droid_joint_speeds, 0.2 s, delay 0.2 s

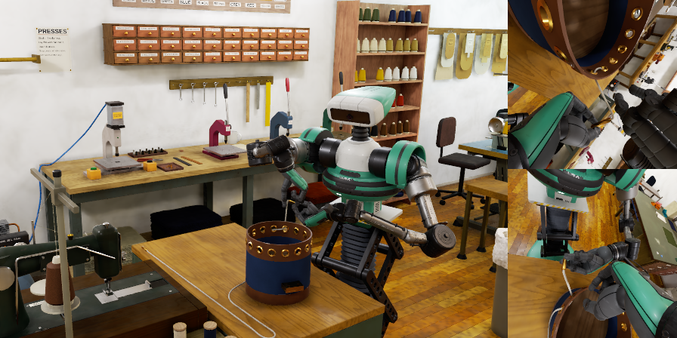R joints 96 16 -72 71 109 -106 -74, 466 -15 1124, 16 -20 -97, -72 65 -25, 8, tips 15 30 124, 15 63 126, 6 43 74, -10 40 66, -21 39 59. L joints 27 38 -32 122 96 -55 114, 379 -46 1096, -17 -93 33, -30 36 88, 0, tips 15 -37 124, 16 -55 126, 7 -45 63, -10 -43 56, -22 -42 51. Torso joints 296. Base. Camera 1899 1003 1708, -75 -61 -25, -64 77 2

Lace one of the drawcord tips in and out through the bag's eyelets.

[0.32, 0.04, -0.24, 0.25, 0.15, 0.00, -0.61, 0.92, 0.000, 0.000, 0.000, 0.000, 0.000, 0.000, 0.000, 0.000, 0.000, 0.000, 0.000, 0.000, 0.000, 0.000, 0.000, 0.67, -0.21, -0.11, -0.68, 0.30, -0.90, -0.82, 1.00, 0.000, 0.000, 0.000, 0.000, 0.000, 0.000, 0.000, 0.000, 0.000, 0.000, 0.000, 0.000, 0.000, 0.000, 0.000, 0.000, 0.000, 0.000, 0.00]
